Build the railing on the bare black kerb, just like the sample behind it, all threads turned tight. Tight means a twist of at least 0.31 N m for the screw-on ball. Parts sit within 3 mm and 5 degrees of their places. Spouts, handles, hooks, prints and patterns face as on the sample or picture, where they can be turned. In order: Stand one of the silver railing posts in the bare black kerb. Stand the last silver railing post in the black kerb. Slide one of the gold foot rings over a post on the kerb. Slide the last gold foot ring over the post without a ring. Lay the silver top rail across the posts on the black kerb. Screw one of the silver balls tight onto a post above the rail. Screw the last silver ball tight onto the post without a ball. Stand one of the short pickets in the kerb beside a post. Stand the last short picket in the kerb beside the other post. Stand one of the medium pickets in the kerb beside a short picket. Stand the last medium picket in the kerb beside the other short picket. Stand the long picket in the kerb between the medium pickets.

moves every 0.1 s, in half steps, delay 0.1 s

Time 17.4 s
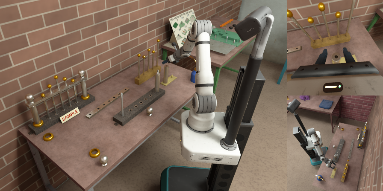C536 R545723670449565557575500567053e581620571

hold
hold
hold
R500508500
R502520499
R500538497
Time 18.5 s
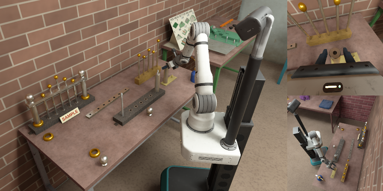C536 R546735670450565557575500566053e580625578

hold
R502504499
hold
R500500500
R500498500500500500460
R500498500500500500460
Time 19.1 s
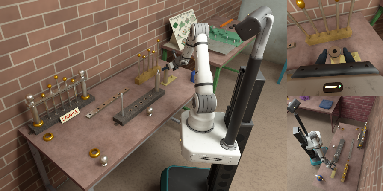C536 R546737670450565557575500566053e580626579

R500500500500500500460
R500500500500500500460
R500500500500500500461
hold
hold
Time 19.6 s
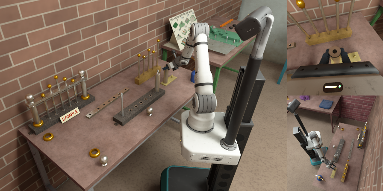C536 R546737670450565557575500566034e580626579

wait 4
R500484500
R500468500
R500448500
R499434498
R499422498500496500500
R499410498500490500500
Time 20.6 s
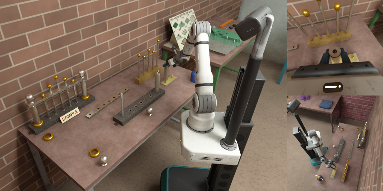C536 R546728670450565557575500566034e580622574

R497398495500484500500
R491390487500482500500
R479390471500482500500
R467396457500482500500
R455410441500480500500
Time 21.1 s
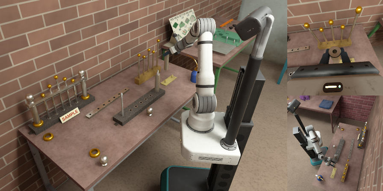C536 R543703667443565550566500575034e582613561

R447424430501480502500
R441442417501480502500
R435456409500480500500
R432468406500480500500
R430472405500480500500
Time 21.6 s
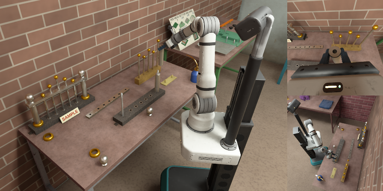C536 R530685648435565540552500585034e581606543

R431474404500480500500
R431474404500480500500
R431476404498480501500
R431476404498480501500
R432474406500480500500
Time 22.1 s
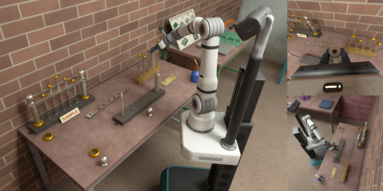C536 R512678624430565528537500593034e581603527

R432474406500480500500
R431474404500480500500
R433476403498480501500
R433474403500482503500
R434474405501482502500
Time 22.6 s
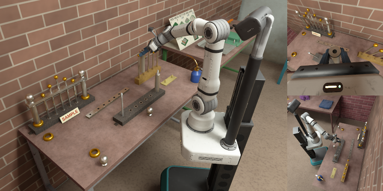C536 R495672599426566515521500598034e584602516

R431474404500480500500
R431476404500480500500
R431480404498480501500
R433490403498480501500
R435510406498480501500
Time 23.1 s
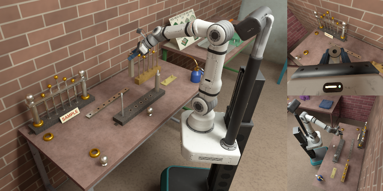C536 R478667574424565503504500600034e587602512

R439536415500480500500
R456564438500482500500
R472578461500484500500
R488568484498490501500
R497546495
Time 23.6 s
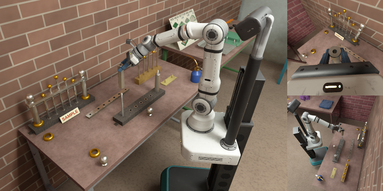C536 R465677555425565491488500599034e581602516

R502522499500498500500
hold
R501500502
hold
hold
hold
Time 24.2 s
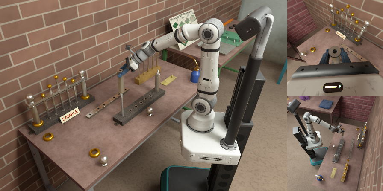C536 R464684555425565489485500599034e578602518

R502500499
R502502499
R500506497
R502510499
R502512499
R500510500
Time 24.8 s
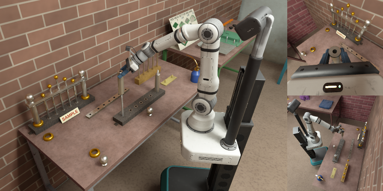C536 R465685554425565489485500599034e578602519

R500510500
R500510500
R500510500
R500510500
R500512500
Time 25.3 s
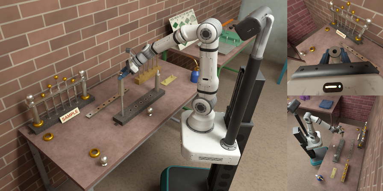C536 R464688554425565489485500599034e576603519

R500498500
hold
hold
hold
hold
hold
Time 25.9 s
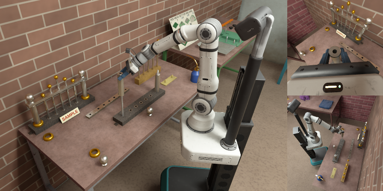C536 R464688554425565489485500599034e576603520

hold
R500500497
R499500496
R498500494
hold
R499502498
R501502502
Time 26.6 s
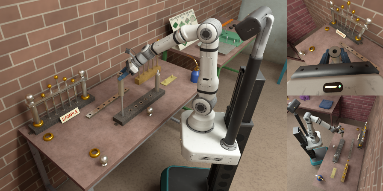C536 R464689554425566490486499599034e576602519

R502502506
R503502508
R503502508
hold
R500500500
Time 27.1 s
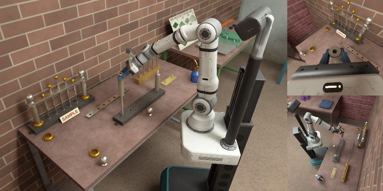C536 R465689555425565488485501599034e576603520

R498500497
R499504496
R500506497
hold
R500502500
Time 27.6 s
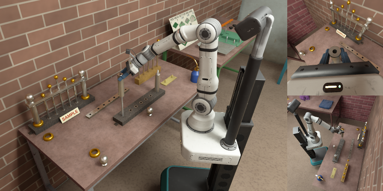C536 R465690554425565489485500599034e575603520

hold
hold
R500500500
R500514500
R500530500
R500550500
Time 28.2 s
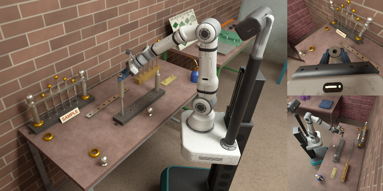C536 R464691554425565489485500599034e575603520

R500564500
R500572500
R500572500
R502572499
R500572500
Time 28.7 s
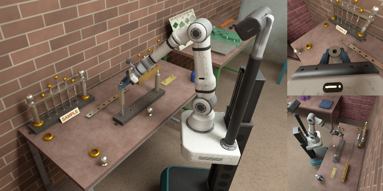C536 R464707554425565489485500599034e565605526

R500572500
R500570500500500500500
R500566500
R500556500
R500538500
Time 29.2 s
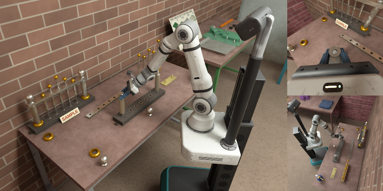C536 R465725554425565489486500599034e552610534

R500522500
R500508500
hold
hold
R499500498500500500518
hold
